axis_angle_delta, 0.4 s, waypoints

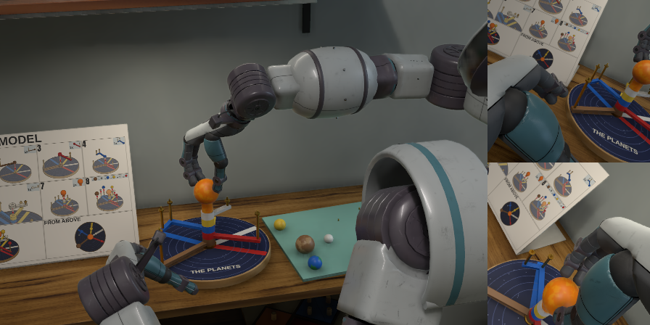R 621 418 186, -1 1 -100, 82 57 0, 42, tips 21 27 153, 34 89 155, 9 89 155. L 416 534 103, 47 -63 -62, -82 -57 -6, 119, tips 21 14 152, 30 -130 154, 6 -130 154. Base. Camera -573 572 757, 90 -18 -40, -20 -98 -2

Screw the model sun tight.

right position: -0.2 0.1 -0.1; rotation: -0.01 0.00 -1.00 40.6; gripper: 3.8; thumb: 0.1 0.1 0.0; index: 0.0 -0.2 0.0; middle: 0.0 -0.2 0.0
left position: 0.0 0.0 0.0; thumb: 0.0 0.0 0.0
base: 0.0 0.0 0.0
